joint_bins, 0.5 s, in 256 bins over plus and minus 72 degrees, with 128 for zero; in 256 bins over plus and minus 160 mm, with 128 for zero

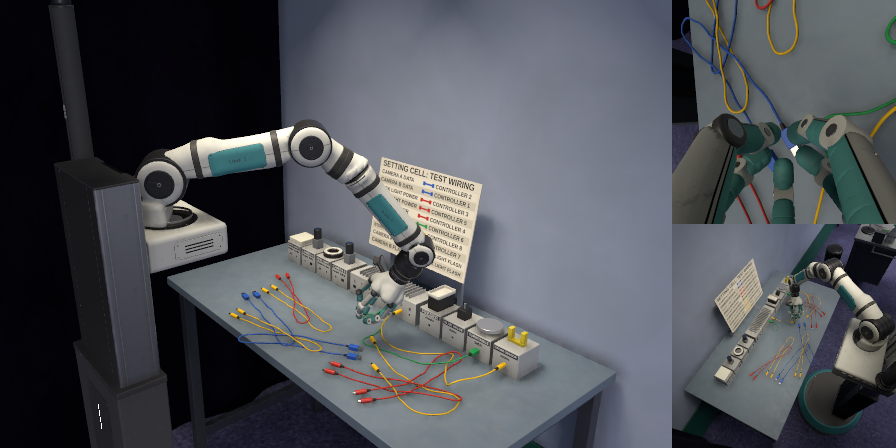R joints 32 72 69 14 72 27, 513 -218 920, -33 47 -82, 28 -78 -56, 21, tips 0 -18 146, 17 -6 146, 11 15 146, -11 15 147, -18 -6 146. Torso joints 878. Base. Camera -523 -1367 1748, 59 73 -34, 78 -63 0

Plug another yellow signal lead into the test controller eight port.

148 126 140 160 111 137 33 128 128 128 128 128 128 128 128 128 128 128 128 128 128 128 128 128 128 128
